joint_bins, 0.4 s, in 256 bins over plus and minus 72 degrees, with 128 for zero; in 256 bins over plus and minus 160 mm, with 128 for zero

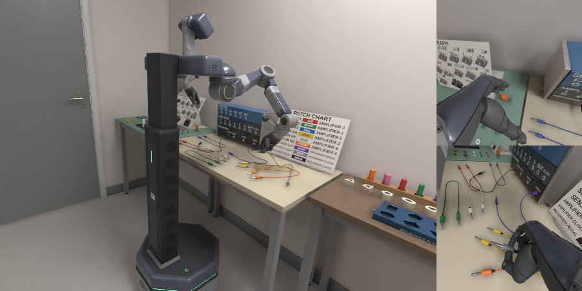R joints 5 102 129 102 -99 -85 -141, 287 -315 93, -40 14 -90, 62 77 -16, 1, tips 18 36 105, 19 59 107, 7 46 62, -10 43 55, -22 42 50. L joints 79 52 -38 103 55 -105 35, 423 434 251, 10 -42 -90, -81 -57 18, 96, tips 15 12 123, 21 -106 124, 4 -106 125, -13 -107 122, -28 -104 102. Torso joints 614. Base. Camera -670 -1013 496, 65 70 -30, 74 -67 6

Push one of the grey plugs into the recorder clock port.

113 130 127 144 150 132 147 0 128 128 128 128 128 128 128 128 128 128 128 128 128 128 128 128 128 128 128 128 128 128 255 128 128 128 128 128 128 128 128 128 128 128 128 128 128 128 128 128 128 128
